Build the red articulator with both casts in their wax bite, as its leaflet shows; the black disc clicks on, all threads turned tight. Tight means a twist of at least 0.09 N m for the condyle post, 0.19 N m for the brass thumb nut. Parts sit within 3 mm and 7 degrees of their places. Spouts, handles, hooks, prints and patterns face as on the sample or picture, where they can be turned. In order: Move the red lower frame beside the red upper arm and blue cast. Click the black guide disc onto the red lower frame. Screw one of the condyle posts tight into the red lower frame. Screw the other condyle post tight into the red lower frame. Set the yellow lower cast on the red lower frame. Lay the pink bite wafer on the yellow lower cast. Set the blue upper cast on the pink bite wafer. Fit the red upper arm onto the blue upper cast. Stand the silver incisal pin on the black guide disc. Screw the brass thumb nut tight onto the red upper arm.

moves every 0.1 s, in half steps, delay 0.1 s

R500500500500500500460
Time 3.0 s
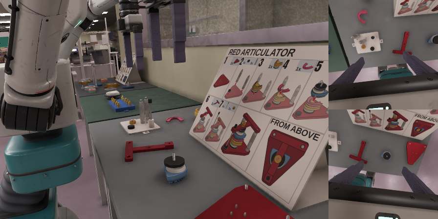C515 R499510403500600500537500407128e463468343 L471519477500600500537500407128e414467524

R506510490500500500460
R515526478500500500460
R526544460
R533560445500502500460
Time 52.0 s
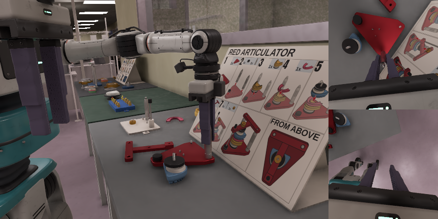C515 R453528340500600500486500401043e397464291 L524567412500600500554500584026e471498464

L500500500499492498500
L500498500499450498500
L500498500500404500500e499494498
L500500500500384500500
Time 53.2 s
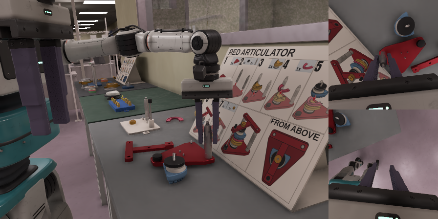C515 R453528340500600500486500401043e397464291 L524568412500600500400500509028e471496465

L500500500500382500500e499496498
L500500500500382500500
L500498500500382500500
L498500501500382500500e498490501
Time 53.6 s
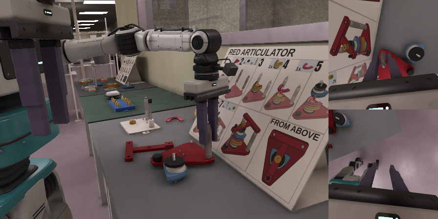C515 R453528340500600500486500401043e397464291 L524567412500600500431500428028e470496464

L500500500500382500500
L500500500500382500500
L500500500500382500500
L500500500499382498500e501492502
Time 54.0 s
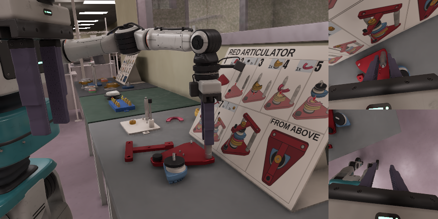C515 R453528340500600500486500401043e397464291 L524567412500600500513500401028e470494464

L500500500499382498500
L500500500500382500500
L500500500498382501500e499494498
L499500498500382500500
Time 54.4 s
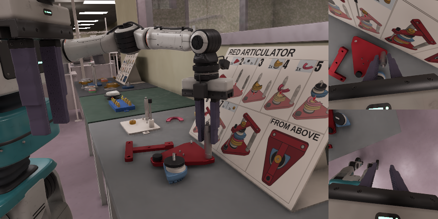C515 R453528340500600500486500401043e397464291 L524567412500600500586500448028e470494464

L500500500500382500500
L500500500499382498500e502494499
L501500502499390498487
L500500500500432500500
